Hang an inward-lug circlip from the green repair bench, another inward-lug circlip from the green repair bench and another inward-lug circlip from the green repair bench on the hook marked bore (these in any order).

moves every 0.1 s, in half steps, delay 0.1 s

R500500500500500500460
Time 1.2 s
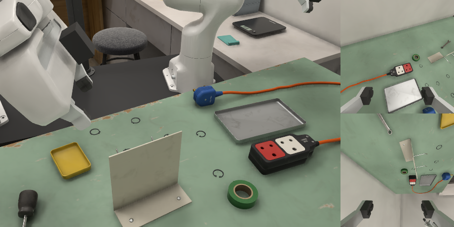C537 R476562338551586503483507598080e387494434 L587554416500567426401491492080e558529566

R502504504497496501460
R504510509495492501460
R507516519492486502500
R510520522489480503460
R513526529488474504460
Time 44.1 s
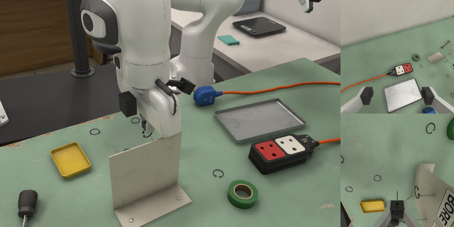C537 R494607380502600495551495414001e406503444 L587554416501567426401491492080e558529566

R505502491
R511502481
R513502478
R511502478
R511502481
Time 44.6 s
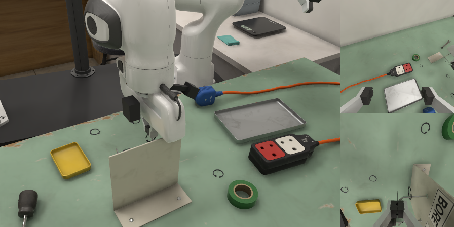C537 R496607376502600495551495414001e409505444 L586554416501567426401491491080e558529566

R510502483
R509500485
R507502488500500500510
R504502493500500500508
hold
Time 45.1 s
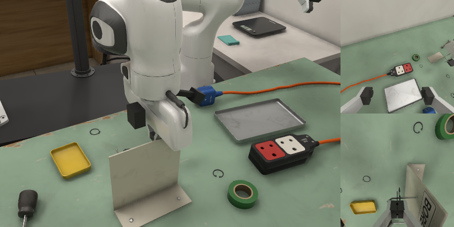C537 R498608372502600495551495414001e413507443 L587554416501567426401491491080e558529566

hold
hold
hold
hold
hold
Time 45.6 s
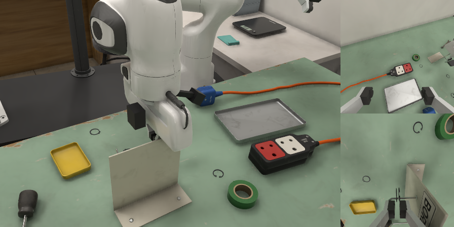C537 R498608372502600495551495414007e413508443 L587554416501567426401491492080e558529566

hold
hold
hold
R498482503501504498500
R496462507500510496500
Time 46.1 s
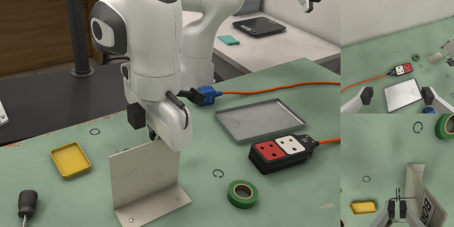C537 R498608372502600495551495414007e413508443 L587554416500567426401491492080e558529566

R497442512501516494500
R501438517501520494500
R514444520502526492500
R528460524503530490500
R544486524502532489500
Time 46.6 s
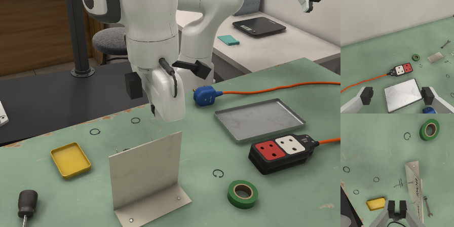C537 R500593376509600496533493406007e404502443 L587554416500567426401491492080e558529566

R553508525502532489500
R560526525502532489500
R565536521502532489500
R565548516503532488500
R565558509503532488500
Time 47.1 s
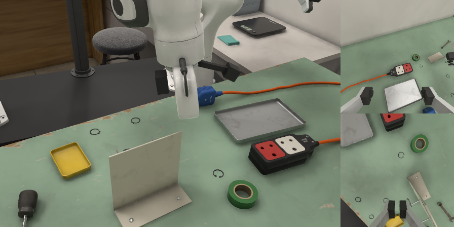C537 R515598383517598494501494400007e412509449 L586554416501567426401492491080e558529566

R562566498501532487500
R558574489500530488500
R545580476502526489500
R534578467501520491500
R523570465501516491500e536548475
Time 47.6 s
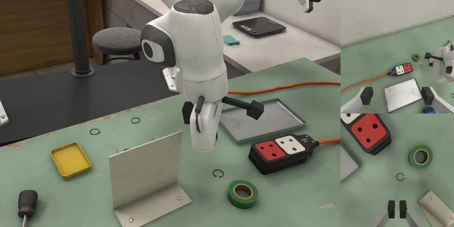C537 R530617380523597490472497404007e428525451 L587554416501567426401492491080e558529566

R519558472501512494500
R513544475500508496500
R509532482499504497500
R505516489499502497500
hold
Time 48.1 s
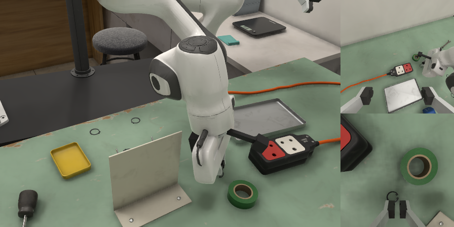C537 R534630374526596488464498407007e436536446 L587554416501567426401492491080e558529566

hold
R500510500
R498520499
R498522499
R501512498
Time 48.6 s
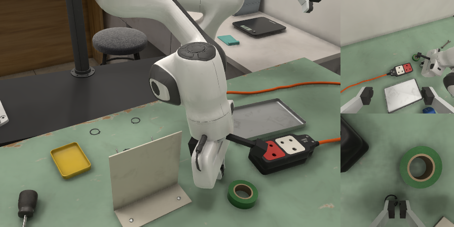C537 R534633373526596488464498407007e436538446 L587554416501567426401491492080e558529566

R500508500
R500506500
R500506500
hold
R499504506500498500500
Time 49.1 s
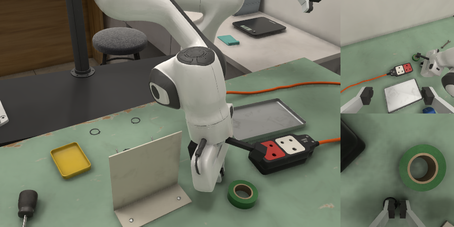C537 R534634373526596488464498407007e437539445 L587554416501567426401491492080e558529566

R498504515500496500500
R497504524502492501500
R495504532501490503500
R492504537501488503500
R493504547501484503500
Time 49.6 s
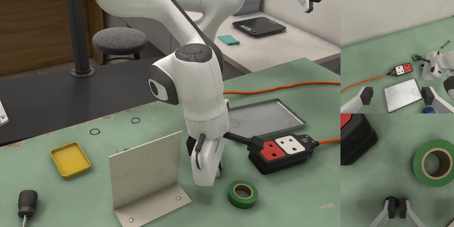C537 R534634378527596490470498405007e436537447 L587554416500567426401491492080e558529566

R491504553501484505500
R488504558501484505500
R485504559501486498500
R481502559498492492500
R475502557497496486500e474468519
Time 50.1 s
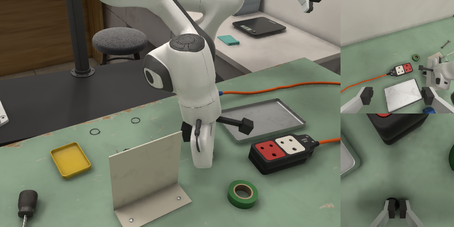C537 R531634393527596494483499401007e432532452 L587554416500567426401491492080e558529566

R470502554497498482500e472464511
R463502545498500485500e474466508
R458502542497500489500e473470509
R455502540499500495500e475478522
R455504536e474482527
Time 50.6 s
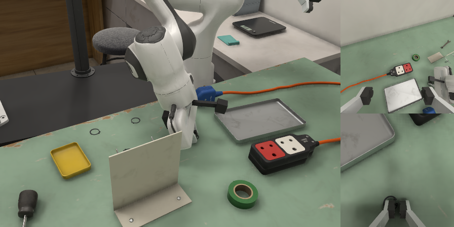C537 R521634406541591492484498401007e425523456 L587554416500567426401491492080e558529566

R454504538
R453504535
R452504536
R452504536e471486525
R452504536e470490533
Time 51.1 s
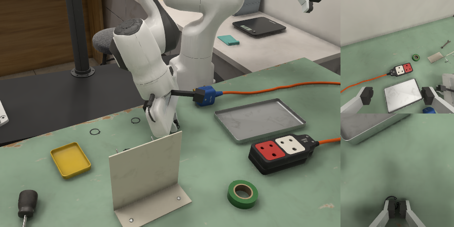C537 R509634416541591492484498401007e418517460 L587554416500567426401491492080e558529566

R451504538e469492535
R452504536e469488524
R452504536
R453504535
R453504535e469492524
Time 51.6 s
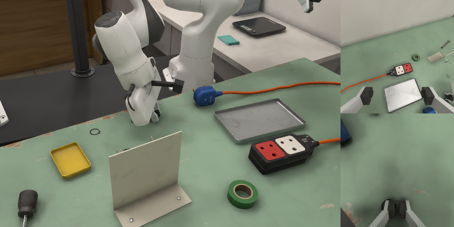C537 R497634426541591492484498401007e409513467 L587554416500567426401491492080e558529566

R457504532500500500500e470494526
R461504530e476492513
R468502522
R473502521
R482502515
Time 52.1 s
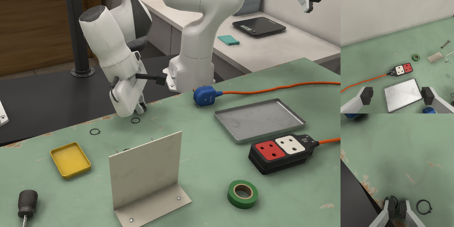C537 R487634434541591492484499401007e402510470 L587554416500567426401491492080e558529566

R488502509
R492500505
R497498501
R501494498
R501490498
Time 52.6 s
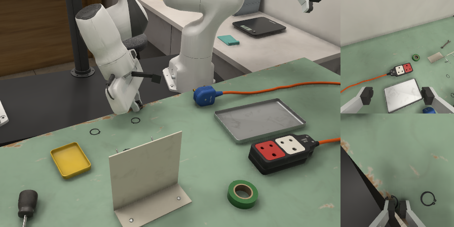C537 R484634436541591492484498401007e400509470 L587554416500567426401491492080e558529566

R500492500
hold
hold
hold
R499496502490498501500
R498492503479494504500e487510529
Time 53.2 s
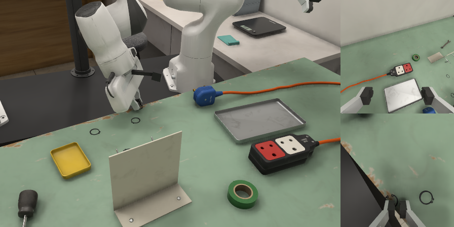C537 R484633436541591492484498401007e399508469 L587554416501567426401491492080e558529566

R498492508474490505500e479516543
R498492508469488505500
R498494508467486504500
R497492510467488504500
R500494504480494502500e472524542
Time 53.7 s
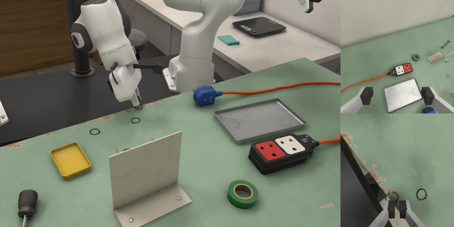C537 R484631438538589474494474404007e393513482 L587554416500567426401491492080e558529566

Re502490489
Re513478471
Re512480472
R500500500500498500500e508482475
R500500500497498501533e503490488
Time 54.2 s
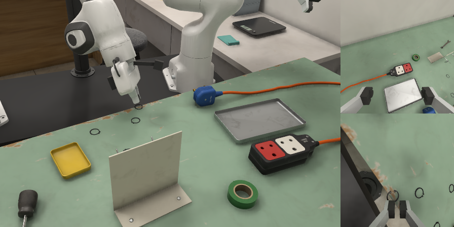C537 R484630439538586467497465406007e391514485 L586554416501567426401491492080e558529566

R498498503485494502500
R496498507472488504500
R497496510467486504500
R499498506467488504500
R498498508466488505500
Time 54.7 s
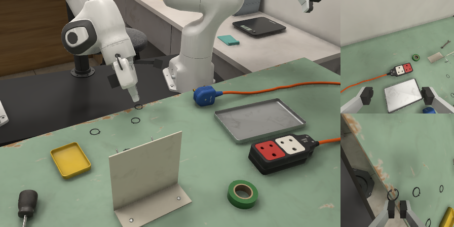C537 R483630439538581455505450414018e384522495 L587554416500567426401491492080e558529566

R497498510466488505500
R497498510466488505500
R498500508466488505500
R497500505468488506500
R497500505469488505500
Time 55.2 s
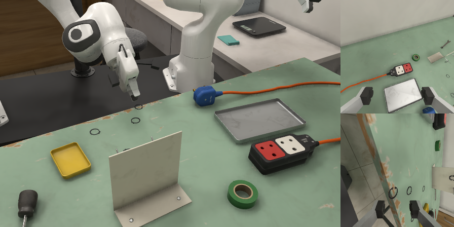C537 R482629442540565436517426435040e370544510 L587554416500567426401491492080e558529566

R498500508475490503500
R498502508479492504500
R500502504485494502500
R499500502490496501500
R500500500
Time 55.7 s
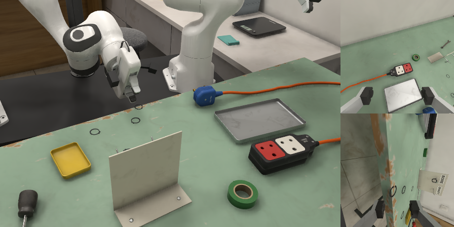C537 R482630443544551426525414455040e361559514 L587554416500567426401491492080e558529566

hold
hold
hold
R504504493
R507508488
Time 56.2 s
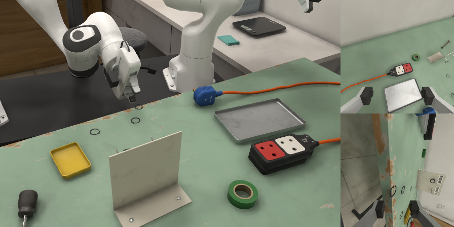C537 R482630443545550426525413457040e361560514 L587554416501567426401491492080e558529566

R509510485
R508508486
R507506488
R505506491
hold
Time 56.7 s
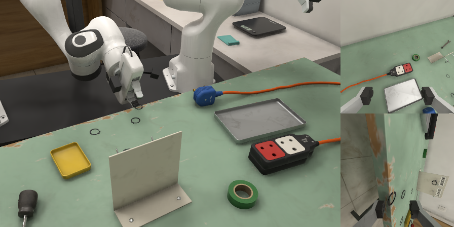C537 R484632439545550426525413457040e365561514 L587554416501567426401491492080e558529566

hold
hold
R500500500500500500460
hold
hold
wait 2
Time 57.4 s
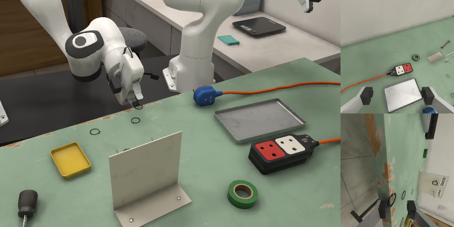C537 R484632439545550426525413457021e366561514 L587554416501567426401491492080e558529566

hold
hold
hold
R501488487505500503500
R503476472512500507500
R505464456519500511500
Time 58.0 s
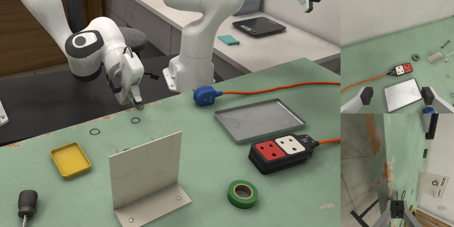C537 R484631438544551426526414456001e368559514 L586554416501567426401491492080e558529566

R505456449522500513500
R507450439526500516500
R509450431529500518500
R510456426531502519500
R511464427530502516500
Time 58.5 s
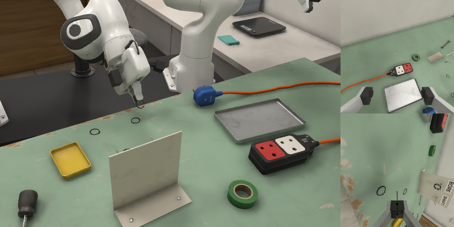C537 R486619423536572440538430439001e384526498 L587554416501567426401492491080e558529566

R513470428530502516500
R512474426531502519500
R515478425531500519500
R514482427530500516500
R514484427530502516500
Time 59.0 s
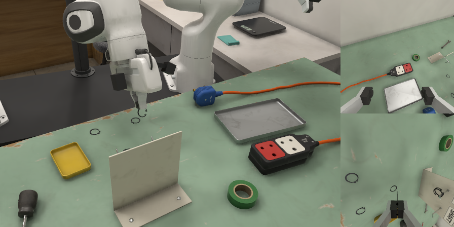C537 R489611403521591464547458422001e394503465 L587554416501567426401492491080e558529566

R514484427529502518500
R514484434527500517500
R512486442525500513500
R508490456518500509500
R505494468513500506500
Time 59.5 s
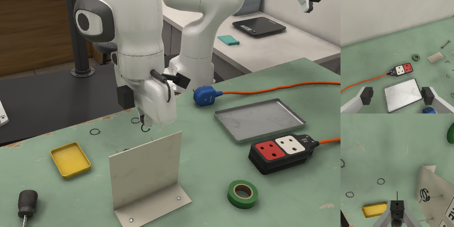C537 R493608384506599489551488415001e402501444 L586554416501567426401492491080e558529566

R503498483
R502500492502502501500
R500500500
hold
hold
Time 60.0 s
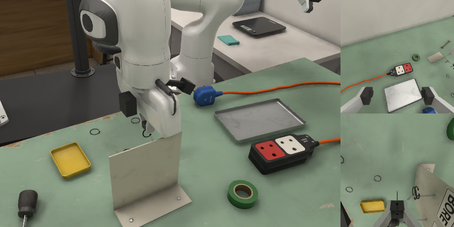C537 R494607380502600496551495414001e405502442 L587554416501567426401491491080e558529566

hold
R504502493
R509502485
R512502479
R512502479
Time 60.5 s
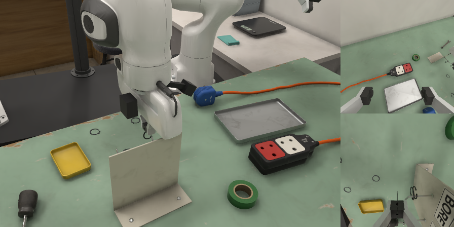C537 R495607378502600495551495414001e407503442 L587554416501567426401491492080e558529566

R510502483
R508502486
R507502488
R506502490500500500510
R503502495500500500508
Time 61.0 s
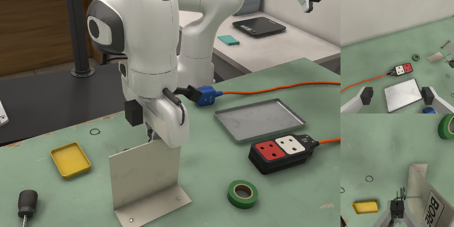C537 R497608374502600495551495414001e411506441 L587554416501567426401491491080e558529566

hold
hold
hold
hold
hold
